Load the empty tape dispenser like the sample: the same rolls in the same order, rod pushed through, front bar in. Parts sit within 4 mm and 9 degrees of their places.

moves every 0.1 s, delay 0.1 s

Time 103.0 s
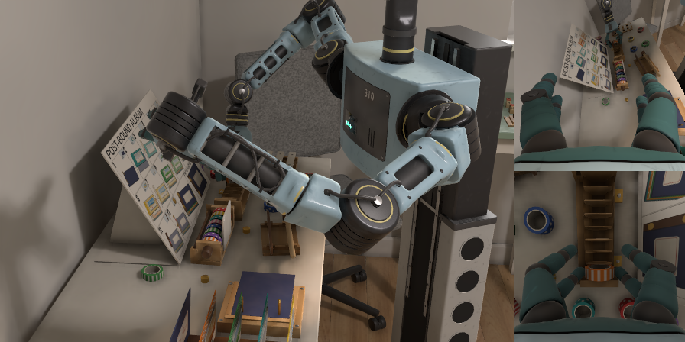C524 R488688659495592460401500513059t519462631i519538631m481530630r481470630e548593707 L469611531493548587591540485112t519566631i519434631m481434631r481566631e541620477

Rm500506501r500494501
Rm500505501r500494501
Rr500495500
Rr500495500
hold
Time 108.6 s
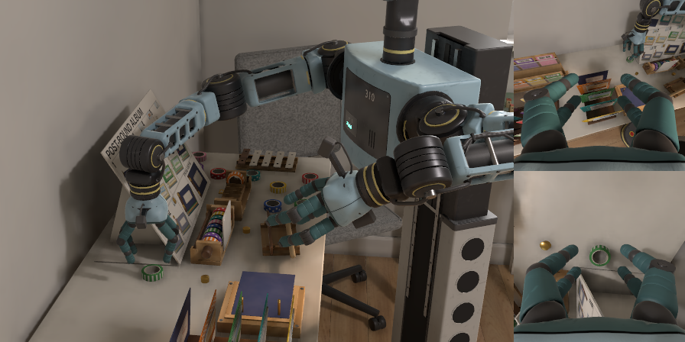C524 R447683556500600498400500497056t519464631i519536631m481536631r481464631e485621624 L514622479421553532538500593056t519536631i519464631m481464631r481536631e632588480

R500499502
hold
hold
hold
R501505502
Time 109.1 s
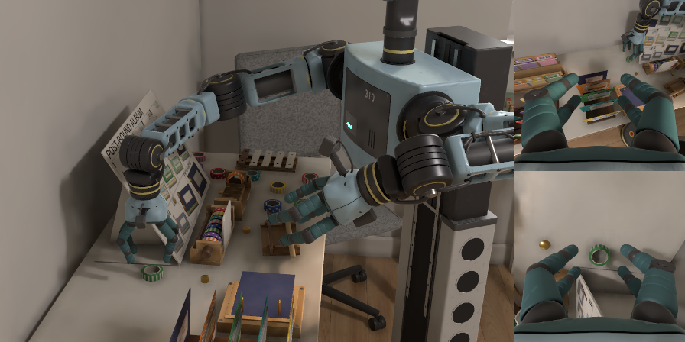C524 R447683557500600498400500497056t519464631i519536631m481536631r481464631e484621624 L515622480421553532538500593056t519536631i519464631m481464631r481536631e632588480

R501511502
R500521503
R500527503
R500529503
R499526502
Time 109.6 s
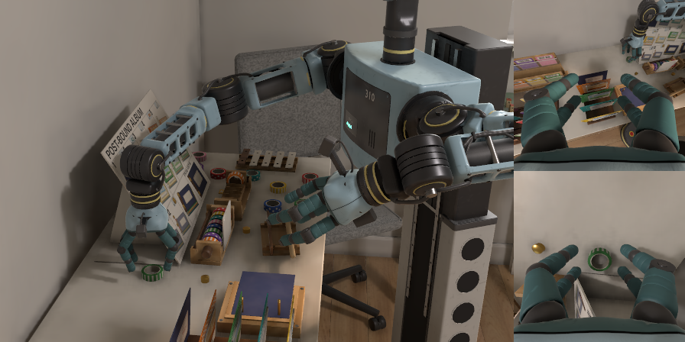C524 R447690557500600498400500497056t519464631i519536631m481536631r481464631e485623624 L515622480421553532538500593056t519536631i519464631m481464631r481536631e632588480

R500520502
R500513501
R501507501
hold
hold
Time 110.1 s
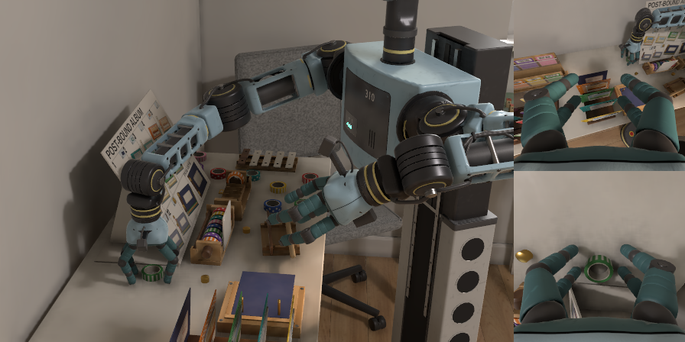C524 R446696557500600499400500497056t519464631i519536631m481536631r481464631e486627622 L515622480421553532538500593056t519536631i519464631m481464631r481536631e632588480

Rt500506500i500494500m500494500r500506500
Rt500503500i500496500m500496500r500504500
Rt500510499i500484498m500484498r500516498
Rt500505500i500495500m500495500r500505500
Rt500505500i500495500m500495500r500505500
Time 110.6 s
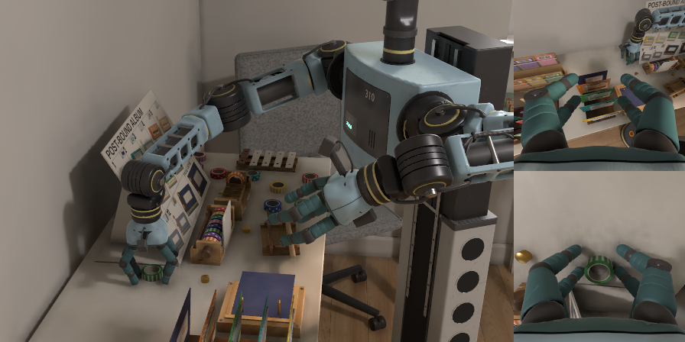C524 R446697557500600498400500497041t519471631i519528630m481529631r481471631e486627622 L515622480421553532538500593056t519536631i519464631m481464631r481536631e632588480

Rt500504499i500494499m500490498r500509498
Rt500512496i500480494m500477493r500523493
Rt500518494i500472489m500468487r500532488
Rt500511496i500481493m500473490r500527491
Rt500491504i500515505m500499501r500502501
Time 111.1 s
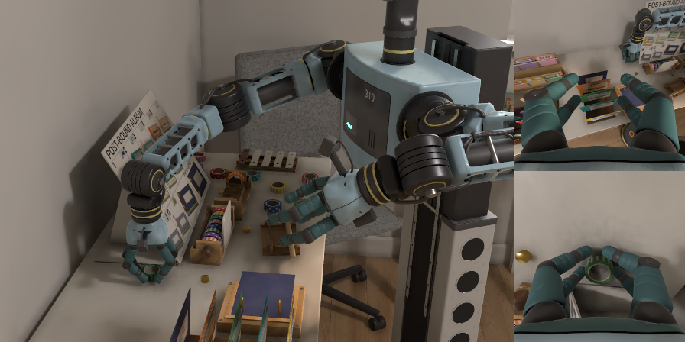C524 R446697557500600498400500497004t519486626i519507624m481527631r481472631e486627622 L515622480421553532538500593056t519536631i519464631m481464631r481536631e632588480

Rm500499500
Rm500498500
Rr500504500
Rr500505499
Rm500495500
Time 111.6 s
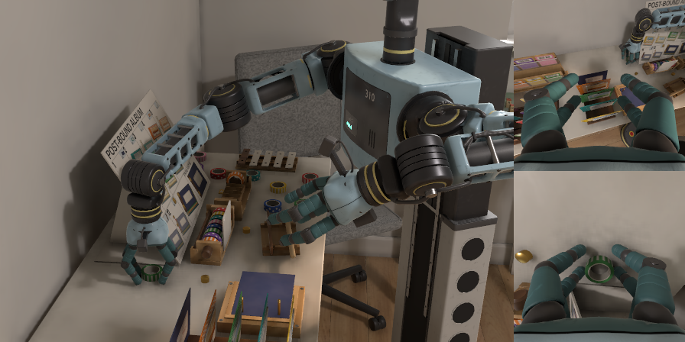C524 R446696557500600498400500497035t519474631i519525631m481529631r481471632e486627622 L515622480421553532538500593056t519536631i519464631m481464631r481536631e632588480

Rr500506499
Rm500494499r500506499
R501498501t500506500i500495500m500498499r500502499
R501494501m500499499
R501485501499501501500i500495500r500501500
R501472500497502502500t500502499i500496499m500493499r500506499
R504458499494504503500t500508496i500486495m500481495r500518495
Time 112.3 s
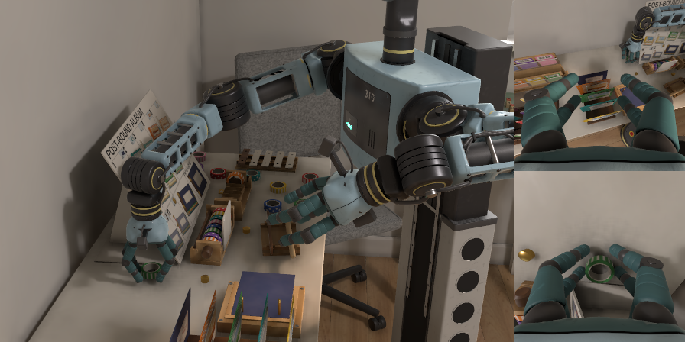C524 R446694557499600498400499498025t519480631i519521631m481530631r481471631e486626623 L514622480421553532538500593056t519536631i519464631m481464631r481536631e632588480

R510446497490505504500t500516493i500475489m500470489r500530489
R521441499488506504500t500519491i500471484m500463484r500537484
R532440503486506503500t500513494i500480488
R537447517486505502500t500505498i500492496m500468487r500532487
R534456533485504501500t500498501i500502501m500478493r500522493
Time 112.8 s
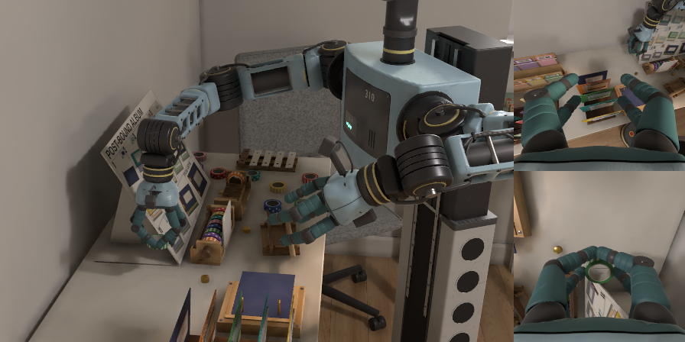C524 R453674556493599484400494505000t519492626i519503624m481527631r481473631e483620635 L514622480421553532538500593056t519536631i519464631m481464631r481536631e632588480

R525468551485503500500t500491503i500511504m500488497r500512497
R513479565486502499500t500488504i500517505m500495499r500505499
R506486571486502498500t500493503i500511504m500491498r500509498
R505491572486502497500t500504498i500495498m500479494r500521494
R508494562487503497500t500515493i500478489m500467487r500533487
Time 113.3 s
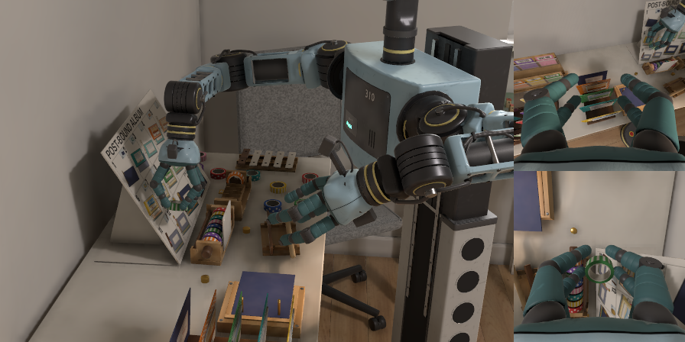C524 R460662576492593465401495510018t519482630i519516629m481528631r481472631e487619664 L514621480421553532538500593056t519536631i519464631m481464631r481536631e632588480

R512496548489502497500t500517492i500475487m500463484r500537484
R512497531492502497500i500483491
R509499516t500505499i500493497m500468487r500533487
Rt500498501i500502501m500477492r500523492
Rt500492504i500511505m500487497r500513497
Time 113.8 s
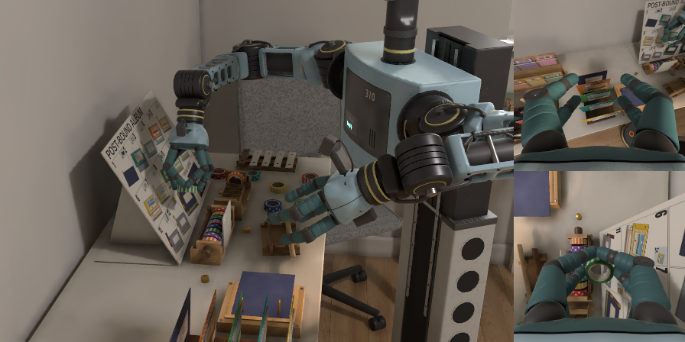C524 R464661591493588454401499513000t519492626i519503624m481527631r481473631e500618685 L515621480421553532538500593056t519536631i519464631m481464631r481536631e632588480

R501500501t500488504i500517506m500495499r500505499
Rt500493503i500511504m500490498r500510498
Rt500505498i500494497m500478493r500522493
Rt500516493i500478489m500466487r500534487 B495496500
Rt500517492i500476487m500463484r500537484 B486489500
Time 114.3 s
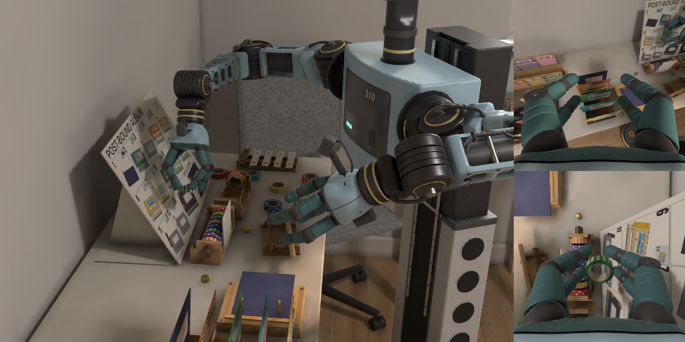C524 R464661591494589454401500513009t519486629i519512627m481527631r481473631e500618686 L514622480421553532538500593056t519536631i519464631m481464631r481536631e632588480

Rt500510495i500484491m500464484r500536484 B475481500
Rt500503499i500494497m500469488r500531488 B465474500
Rt500497501i500503501m500479493r500522493 B457468500
Rt500491503i500512505m500489497r500511497 B451463500
Rt500488504i500517506m500495499r500505499 B448460499
